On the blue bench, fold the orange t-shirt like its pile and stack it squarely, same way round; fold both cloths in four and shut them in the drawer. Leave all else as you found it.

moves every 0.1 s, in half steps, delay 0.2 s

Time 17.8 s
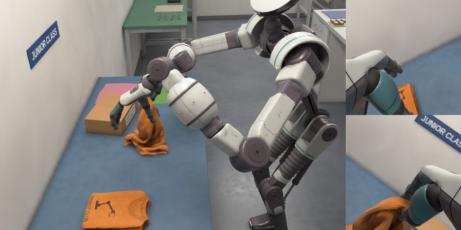C529 R464703652466594495407466488000t518543654i529563655m506563656e513688771 L458682572500600500599500513119t522514652i530370654m506370654e564699533

hold
hold
hold
hold
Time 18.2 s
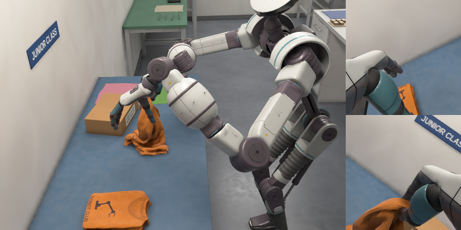C529 R464703652466594495407466488000t517543654i526563655m506563655e513688771 L458682572500600500599500513119t522514652i530370654m506370654e564699533

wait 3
R501482498499498506500
R503462495498496512500
R504440493497494519500
R505426491497492523500e485436512
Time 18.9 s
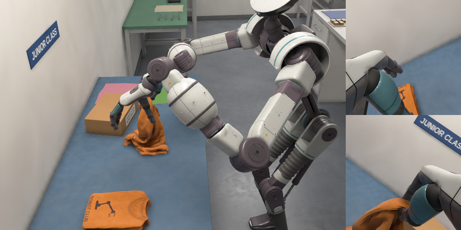C529 R464701652463593494408463488000t517543654i526563655m506563655e513688771 L458682572500600500599500513119t522514652i530370654m506370654e564699533

R505424491496492525500e480392521
R505426491494494524500e481364526
R504436493494494520500e489360521
R503444495496494516500e496366516
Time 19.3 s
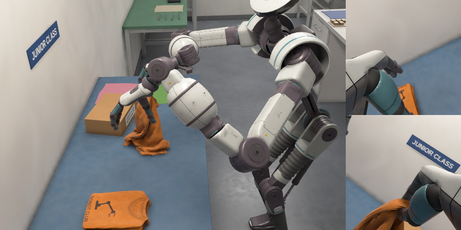C529 R464686650449585490416448484000t517543653i526564655m506563656e510675774 L458682572500600500599500513119t522514652i530370654m506370654e564699533

R502450496497494514500e503366511
R502450496497494514500e510360503
R502454496496496512500e514364499
R502458496497496510500e519372490 Le499500502
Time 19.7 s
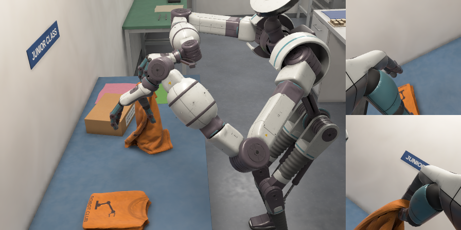C529 R464673648437576485426436482000t517543653i526564655m506563656e509639777 L458682572500600500599500513119t522514652i530370654m506370654e564699533

R502460496497496510500e525370482
R503462495499496511500e532362474
R502456496499496511500e541360465
R502444496497498510500e548366464
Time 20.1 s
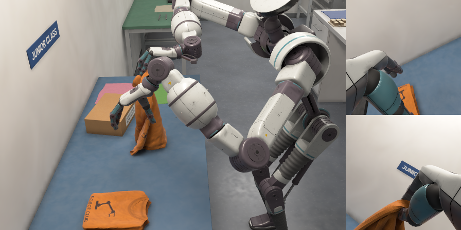C529 R464665647432571481431430482000t517543653i526564655m506563656e513619775 L458682572500600500599500513119t522514652i530370654m506370654e564699533

R503436495497496510500e562360460
R503444495497496510500e567364450
R502452496497498510500e571372438
R503458495496498507500e583370420
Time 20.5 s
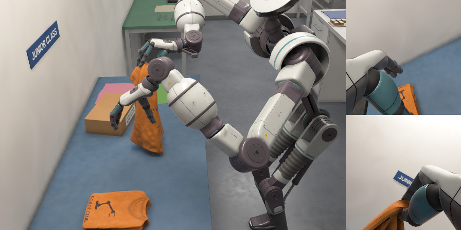C529 R464652646427564477438423481000t517543653i526564655m506563655e526583765 L458682572500600500599500513119t522514652i530370654m506370654e563699533

R502462496499498506500e582386421
R501470498500500504500e551436455
hold
hold
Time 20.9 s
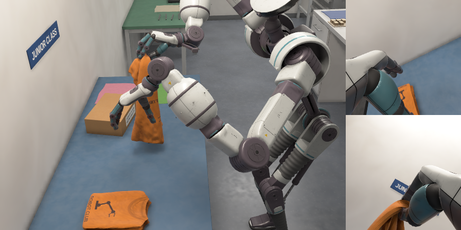C529 R465644645424560475443420482000t517543653i526564655m506563655e541562752 L458682572500600500599500513119t522514652i530370654m506370654e564699533

hold
hold
hold
hold
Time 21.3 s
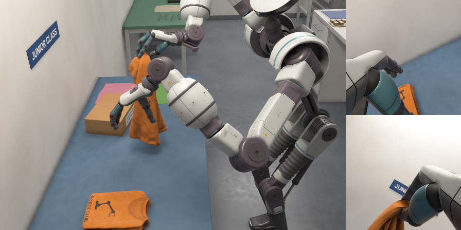C529 R464644646424560475442420482000t517543653i526564655m506563655e541562752 L458682572500600500599500513119t522514652i530370654m506370654e564699533

hold
hold
hold
hold
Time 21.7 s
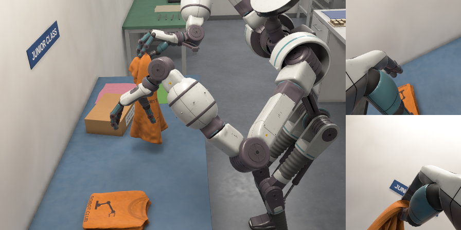C529 R465644645424560475442420482000t517543653i526564655m506563655e541562751 L458682572500600500599500513119t522514652i530370654m506370654e564699533

hold
hold
hold
hold
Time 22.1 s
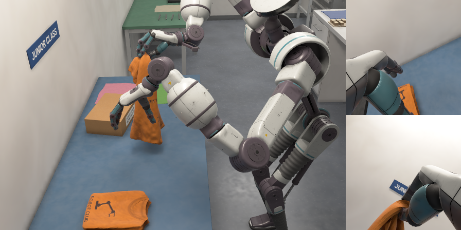C529 R465644645424560475442420482000t517543653i526564655m506563655e541562751 L458682572500600500599500513119t522514652i530370654m506370654e564699533

hold
hold
hold
hold
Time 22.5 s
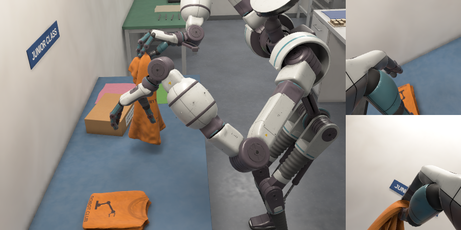C529 R464644645424560475442420482000t517543653i526564655m506563655e541562752 L458682572500600500599500513119t522514652i530370654m506370654e564699533

hold
hold
hold
hold
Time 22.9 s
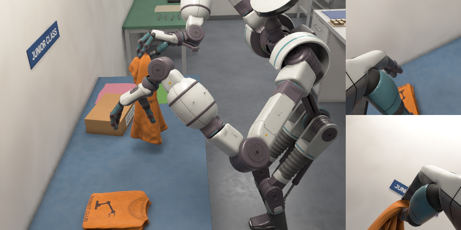C529 R465644645424560475442420482000t517543653i526564655m506563655e541562752 L458682572500600500599500513119t522514652i530370654m506370654e564699533

hold
hold
hold
hold
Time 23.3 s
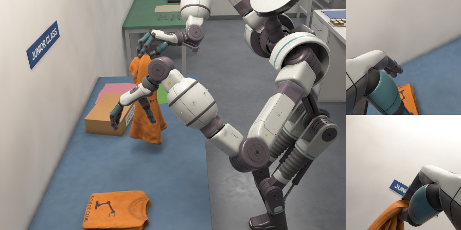C529 R465644645424560475442420482000t517543653i526564655m506563655e541562752 L458682572500600500599500513119t522514652i530370654m506370654e564699533

hold
hold
hold
hold
hold
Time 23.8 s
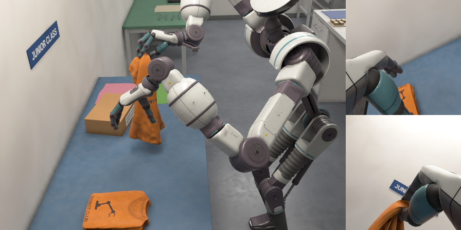C529 R465644645424560475442420482000t517543653i526564655m506563655e541562752 L458682572500600500599500513119t522514652i530370654m506370654e564699533

hold
hold
hold
hold
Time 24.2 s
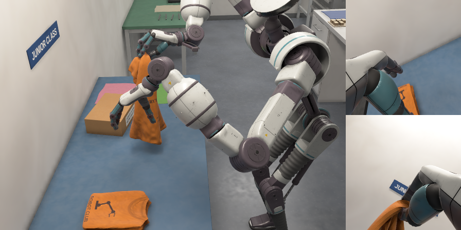C529 R465644645424560475442420482000t517543653i526564655m506563655e541562752 L458682572500600500599500513119t522514652i530370654m506370654e564699533

hold
hold
L501506503501506503500t500498501i500502501m500502500
L502514505502512505500t500495501i500505501m500506500
L502524508504518509500t500492501i500508501m500509500
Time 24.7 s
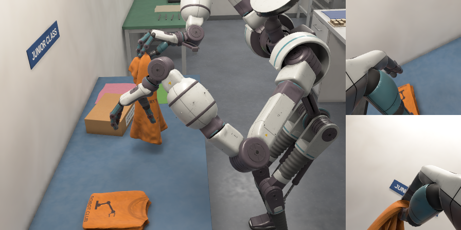C529 R465644645424560475442420482000t517543653i526564655m506563655e541562752 L458682572499600500599501513119t522514652i530370654m506370654e564700533

L501530512507522513500t500490501i500510500m500510500
L502534513506524514500t500489500i500510500m500511500
L502534513506526514500t500489500i500510500m500511500
L501534514508526515500t499489500i500510500m500511500
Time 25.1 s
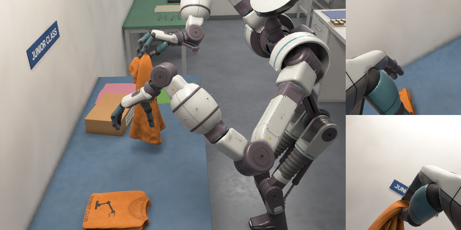C529 R465644645424560475442420482000t517543653i526564655m506563655e541562752 L458687574494600503600506501106t522505653i530379655m506379654e569704532

L501534514509526514500t499490500i500511500m500511500
L502536513507526513500t500496500i500501500m500501500
L501534512507526513500t501488500i500506500m500503500
L502536513509526514500t501500500i500502500m500502500
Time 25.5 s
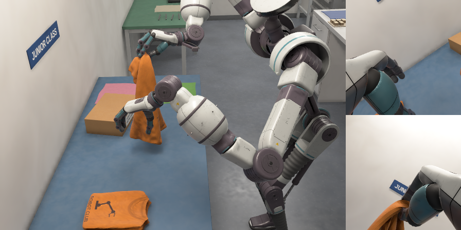C529 R465644645424560475442420482000t517543653i526564655m506563655e541562752 L458694577485598510597517483079t521492653i530393655m506392654e577711531

L502534513509524514500t500501500i500499500m500501500
L501536512506524514500t500492500i500506500m500505500
L500534513506526514500t499500500i500501500m500502500
L500536513507526513500
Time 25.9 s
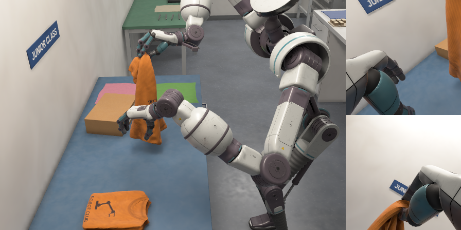C529 R465644645424560475442420482000t517543653i526564655m506563655e541562752 L458701580478596518590527466072t522488653i530396655m506395654e584717532

L500534513509526514500
L501534512509526514500t500502500
L501536512507526513500
L501534512507524513500
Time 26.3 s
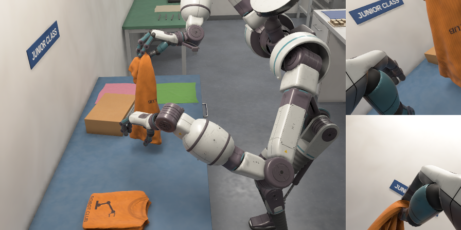C529 R465644645424560475442420482000t517543653i526564655m506563655e541562752 L458709584472592528577540450070t521487653i530397655m506397655e589724535

L500536513507524513500
L500536513507526513500
L498534512507526513500
L498532512505524512500
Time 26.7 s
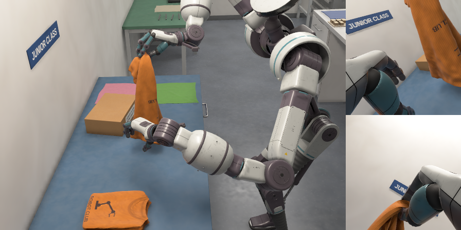C529 R465644645424560475442420482000t517543653i526564655m506563655e541562752 L458716587469587538562549439070t521487654i530397655m506397655e590729540

L499528511504520509500
L499520506503514506500
L500514504502510505500
L501506503501506503500
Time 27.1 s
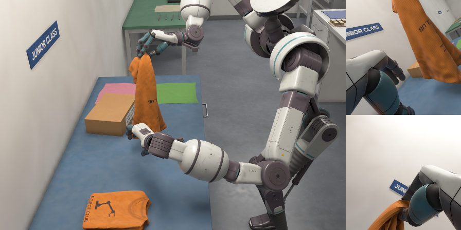C529 R464644645424560475442420482000t517543653i526564655m506563655e541562752 L458722589469583546548556432070t521487654i530397655m506397655e588732544

hold
L500500500
hold
R501500498
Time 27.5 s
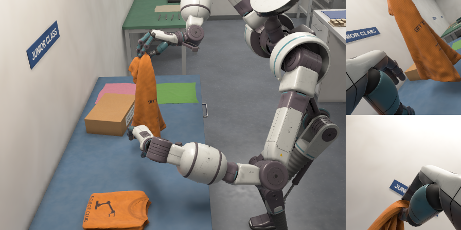C529 R465644645424560475442420482000t517543653i526564655m506563655e541562752 L458723590469582548543557431070t521487654i530397655m506397655e587733545

R502506488501500498500e483516502
R501514476502500496500e466534505
R499526463502502492500e450550501
R499536454504502488500e439562495
R500546457505500487500e435570499
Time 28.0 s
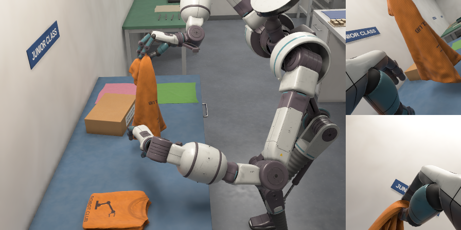C529 R465646643425562476441421481000t517543653i526564655m506563655e537565752 L458723590469582548544557431070t521487654i530397655m506397655e587733545

R500550470505500487500e436578509
R500556496505500487500e444586529
R498556517503500486500e452592547
R497552535502502488500e466582556
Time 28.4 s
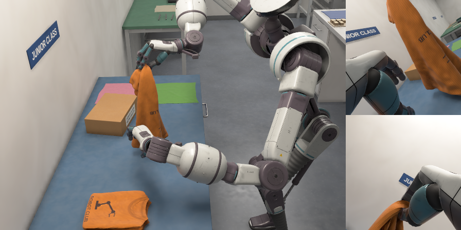C529 R465655635431569479434428480000t517543653i526564655m506563655e524579752 L457723590469582548544557431070t521487654i530397655m506397655e587733545

R498548542502502488500e484554551
R499548545503500490500
R500544543503500490500
R501542546503502490500
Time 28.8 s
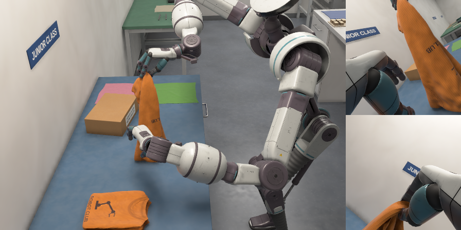C529 R465668642439577482426436479000t517543653i526564655m506563655e517596764 L457723590469582548544557431070t521487654i530397655m506397655e587733545

R499542549503502490500
R499544549504502488500
R499544549504502488500e511514540
R501542546503502490500e508524545
